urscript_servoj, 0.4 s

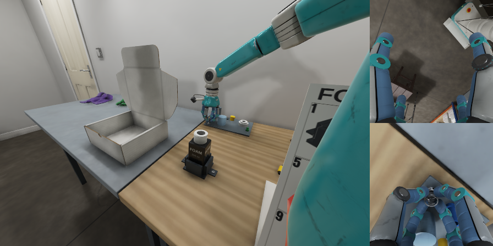R joints 64 76 -94 67 -72 58 -97, 461 -574 32, 1 1 -100, 10 -99 -1, 16, tips 0 -14 123, 14 0 123, 0 15 123, -15 0 123. L joints 76 79 -36 115 -67 115 -29, 358 328 378, 0 0 -100, 0 -100 0, 126, tips 0 73 123, 73 0 123, 0 -73 123, -73 0 123. Torso joints 468. Base. Head -46 26. Camera 141 -66 293, 63 -65 -43, -72 -70 0
servoj([1.1160, 1.3299, -1.6333, 1.1691, -1.2591, 1.0116, -1.6908]) # right
rq_move(224) # right
set_thumb([0.000, -0.014, 0.123]) # right
set_index([0.014, 0.000, 0.123]) # right
set_middle([0.000, 0.015, 0.123]) # right
set_ring([-0.015, 0.000, 0.123]) # right
servoj([1.3288, 1.3804, -0.6339, 2.0107, -1.1637, 2.0037, -0.5146]) # left
rq_move(0) # left
set_thumb([0.000, 0.073, 0.123]) # left
set_index([0.073, 0.000, 0.123]) # left
set_middle([0.000, -0.073, 0.123]) # left
set_ring([-0.073, 0.000, 0.123]) # left
set_torso([0.468])
set_base([0.000, 0.000, 0.0000])
set_head([-0.7978, 0.4474])

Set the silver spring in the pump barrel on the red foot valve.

servoj([1.1404, 1.3597, -1.6300, 1.2042, -1.2663, 1.0352, -1.6762]) # right
rq_move(254) # right
set_thumb([0.000, -0.007, 0.120]) # right
set_index([0.004, 0.000, 0.118]) # right
set_middle([0.000, 0.004, 0.118]) # right
set_ring([-0.006, 0.000, 0.119]) # right
servoj([1.3282, 1.3815, -0.6333, 2.0113, -1.1632, 2.0033, -0.5150]) # left
set_base([0.000, 0.000, 0.0002])
